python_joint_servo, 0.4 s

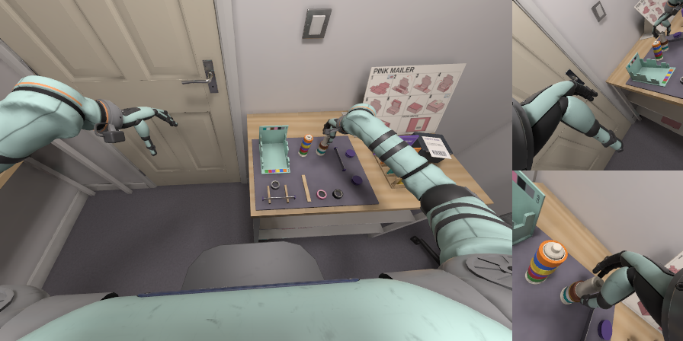R joints 35 48 -28 87 57 -75 56, 570 -331 911, 0 0 -100, 100 -10 0, 44, tips 13 11 104, 20 68 105, 5 68 105. L joints 36 77 -22 130 91 -74 61, 424 220 1098, 3 -19 -98, -93 36 -10, 81, tips 13 10 103, 18 -89 104, 3 -90 105. Torso joints 318. Base. Camera 93 -4 1433, 53 -3 -84, -6 -100 0
right.servo_j([0.610, 0.843, -0.494, 1.510, 0.994, -1.311, 0.983])
right.gripper.move(0.044)
right.move_thumb(0.013, 0.011, 0.104)
right.move_index(0.020, 0.068, 0.105)
right.move_middle(0.005, 0.068, 0.105)
left.servo_j([0.632, 1.346, -0.392, 2.274, 1.596, -1.289, 1.070])
left.gripper.move(0.081)
left.move_thumb(0.013, 0.010, 0.103)
left.move_index(0.018, -0.089, 0.104)
left.move_middle(0.003, -0.090, 0.105)
torso.move(0.318)
base.move(0.000, 0.000, 0.000)

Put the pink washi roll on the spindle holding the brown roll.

right.servo_j([0.624, 0.902, -0.461, 1.659, 1.093, -1.475, 1.093])
right.gripper.move(0.047)
right.move_thumb(0.013, 0.010, 0.104)
right.move_index(0.020, 0.069, 0.105)
right.move_middle(0.005, 0.070, 0.105)
left.servo_j([0.632, 1.346, -0.392, 2.275, 1.596, -1.289, 1.071])
